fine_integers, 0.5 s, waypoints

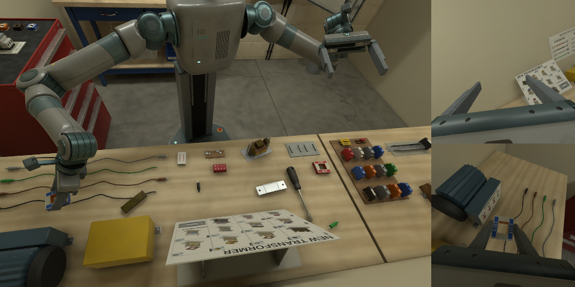R 512 -690 121, 3 -61 -79, -100 -5 0, 57. L 595 257 445, 88 -46 -7, -46 -86 -22, 128. Base. Camera 900 -340 775, -51 27 -82, 38 92 6
51247,-68958,12052,18939,-18074,6440,5660,59487,25692,44543,20472,-7542,20132,12800,0,0,0

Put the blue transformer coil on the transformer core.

56864,-53427,15017,25613,-10512,8614,5018,59516,25728,44518,20461,-7529,20129,12800,-5,8,4
